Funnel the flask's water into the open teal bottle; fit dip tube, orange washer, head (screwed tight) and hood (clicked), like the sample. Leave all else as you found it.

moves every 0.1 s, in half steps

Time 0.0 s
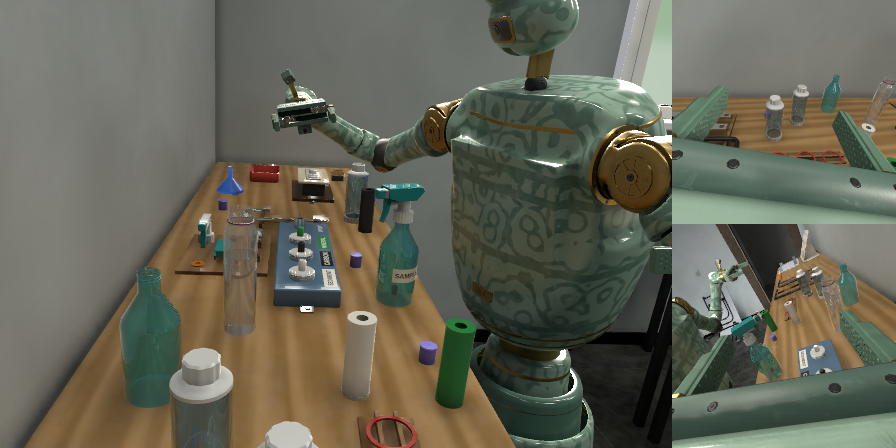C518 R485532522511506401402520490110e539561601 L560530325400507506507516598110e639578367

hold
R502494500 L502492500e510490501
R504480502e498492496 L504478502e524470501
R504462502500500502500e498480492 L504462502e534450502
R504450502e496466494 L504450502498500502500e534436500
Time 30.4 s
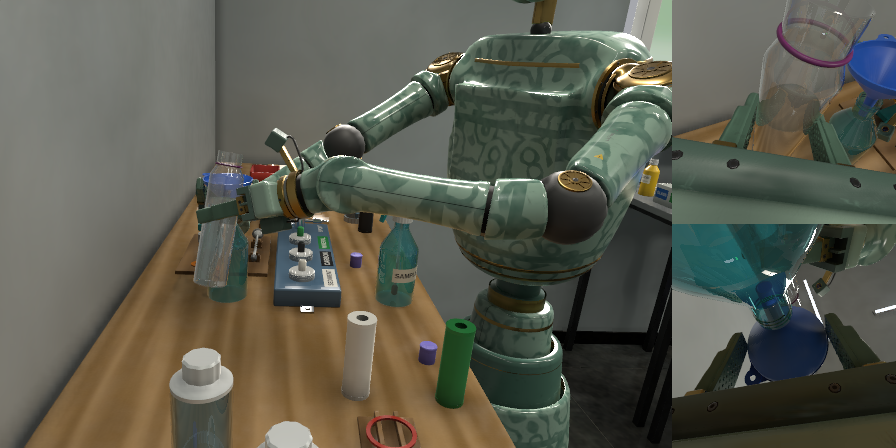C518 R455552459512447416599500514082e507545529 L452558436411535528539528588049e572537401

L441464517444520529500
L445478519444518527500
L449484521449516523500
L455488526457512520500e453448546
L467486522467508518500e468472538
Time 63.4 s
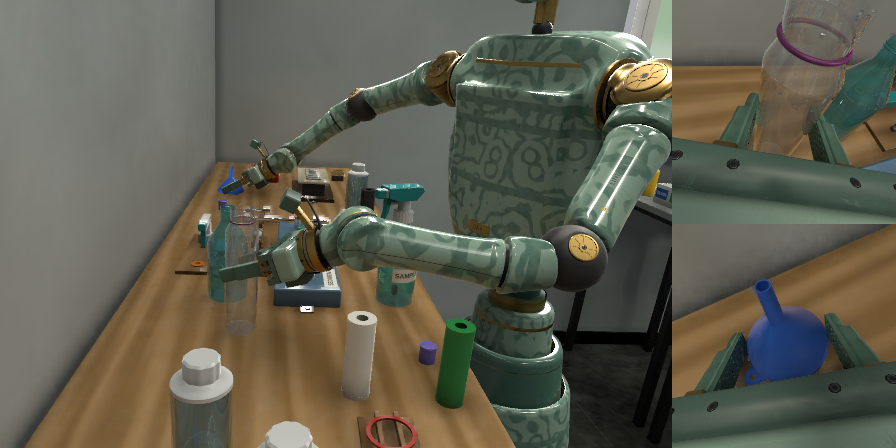C518 R421602645416551516519501598082e521529617 L462579433412538529531500595049e583559411

hold
hold
hold
hold
hold
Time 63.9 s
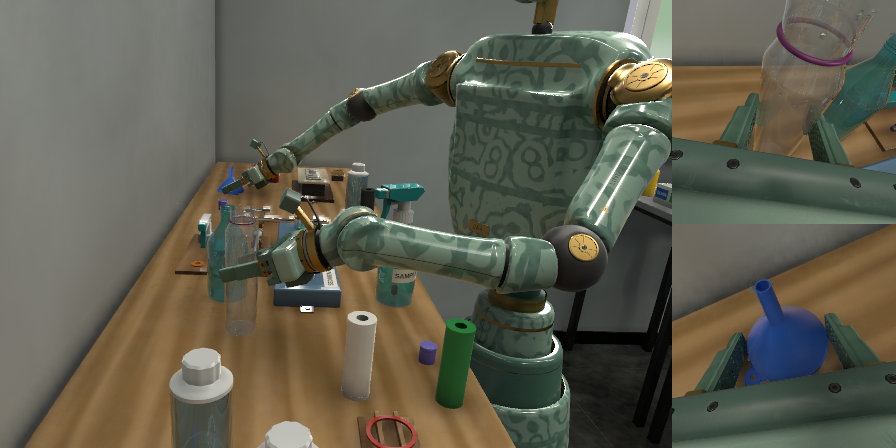C518 R421602645416551516519501598082e521529617 L462579433412538529531500595049e583559411

hold
hold
L500498500
L498488498
L493480490
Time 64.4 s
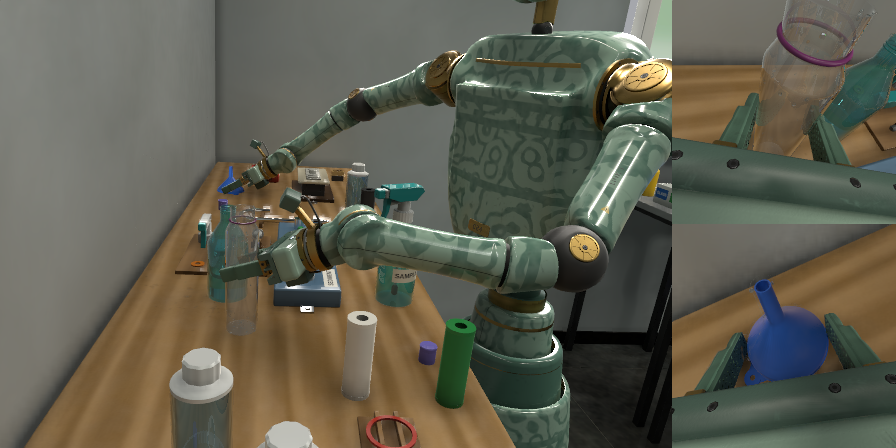C518 R421602645416551516519501598082e521529617 L462578433412539529531500595049e583559410

L487482481
L483492475
L481498475
L485508481
L491514489
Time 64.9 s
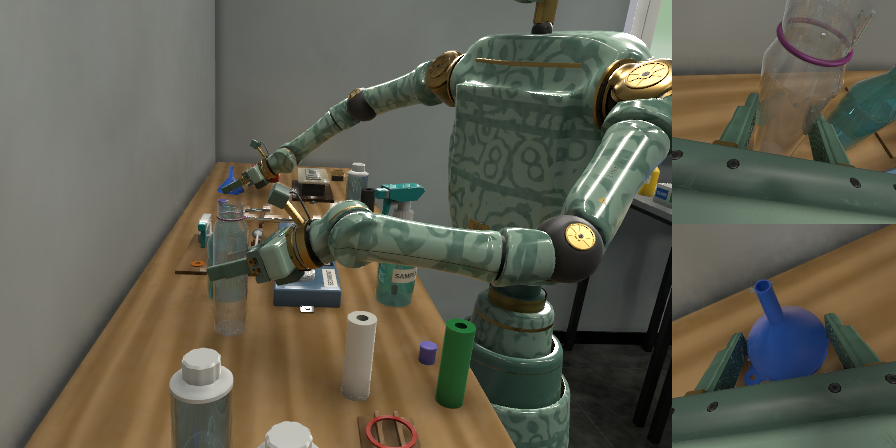C518 R421602645416551516519501598082e521529617 L459576427412539529531500595049e579555409

L494520496
L498520500
hold
hold
hold
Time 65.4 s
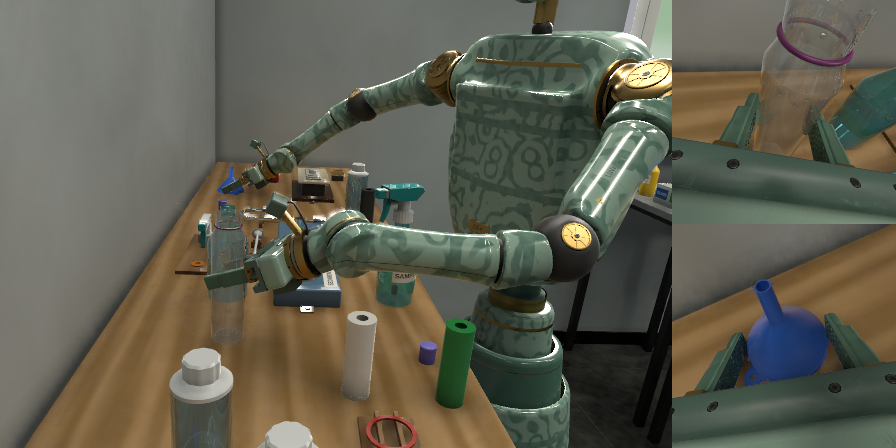C518 R421602645416551516519501598082e521529617 L458579426412538528531500595049e579555410

hold
hold
hold
hold
hold
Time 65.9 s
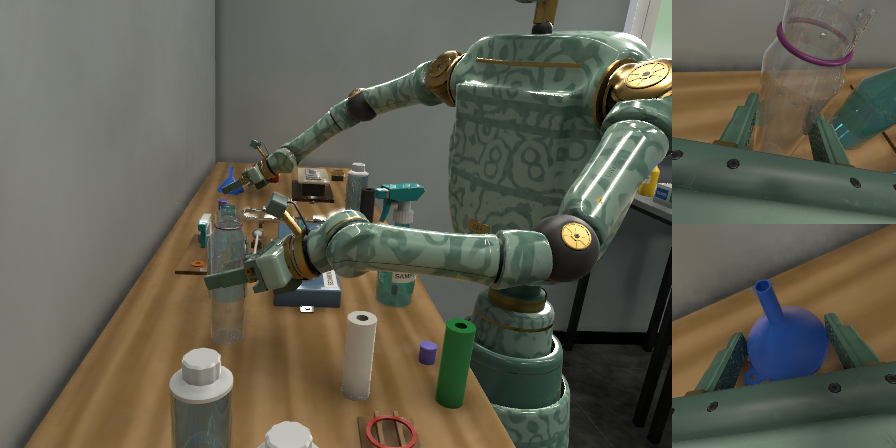C518 R421602645416551516519501598082e521529617 L458579426412539528531500595049e579555410

hold
hold
hold
R500512498502500496529 L498508502500500498540
L498508502500500498540
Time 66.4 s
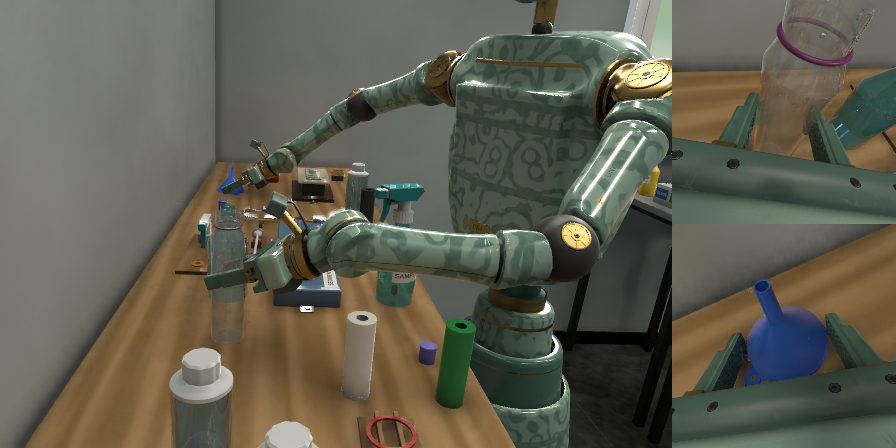C518 R422602645416551516519501598098e521529617 L458580426412539528531500595064e579555410

L498502502500500500536
hold
hold
hold
hold
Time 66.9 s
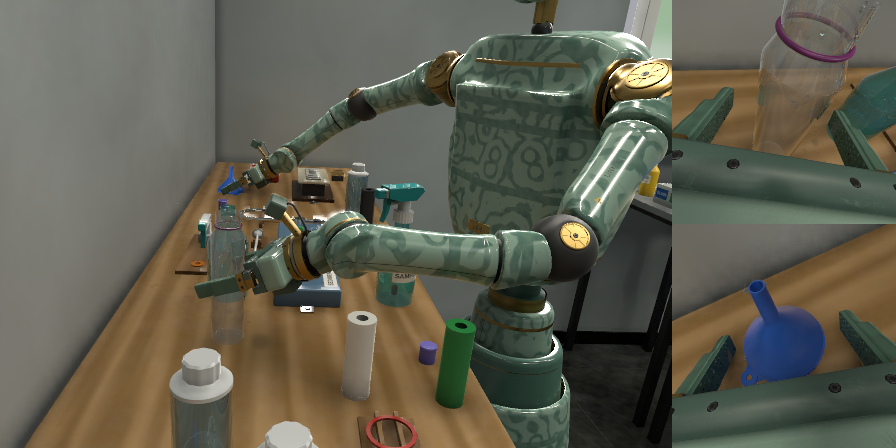C518 R422602645416552516520501598109e521529618 L458580427412539528531500595100e579555410

hold
R500504492 L506498496
R513486489 L526490491
R527464487 L545480484
R539442486502498498500 L555464487
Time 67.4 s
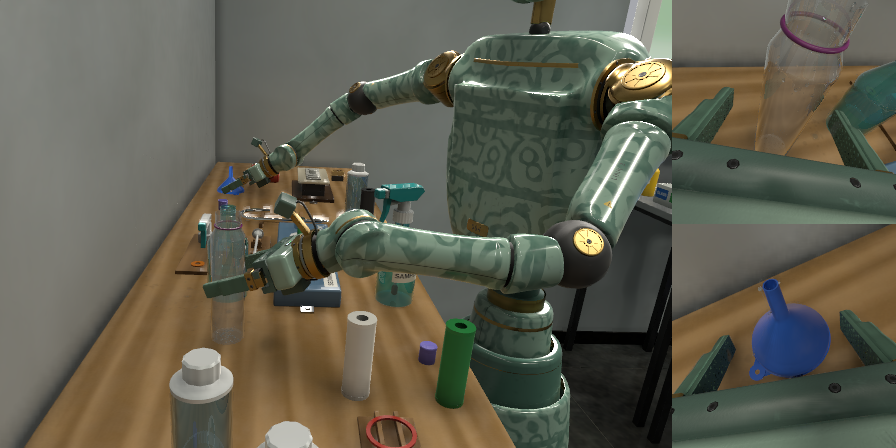C518 R424599643416552516519500598110e523523621 L463578425412539528531500595100e584556406

R548436465500494496500 L560442505500502500500
R549442443499484488500 L559420525
R546456424501468478500 L556410539500504498500
R539466412503452472500 L551408551498508498500
R531474406505440472500 L545410564498512496500
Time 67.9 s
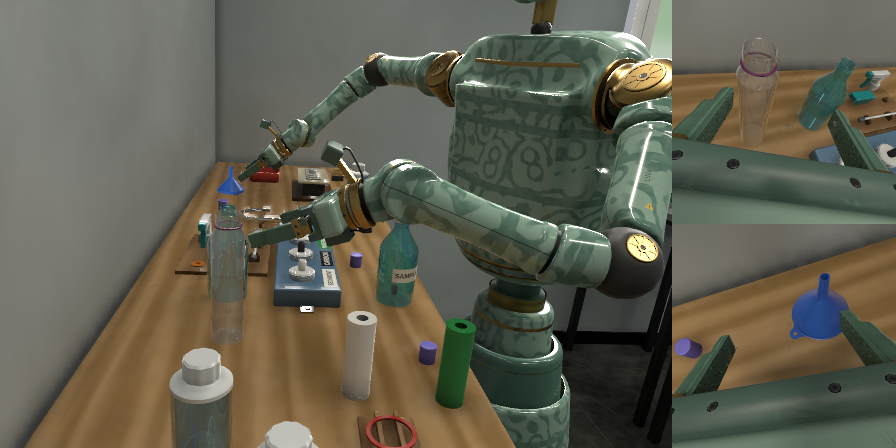C518 R436586629423563501499498600110e532503628 L478559432414540531534500594100e594554397

R527478403507434474500 L532414578498514496500
R527482403509430478500 L517422593498514496500
R529484403509428480500 L501436602498514496500
R529486403509428480500 L484454609498516494500
R529490403509430478500 L468476604500516494500
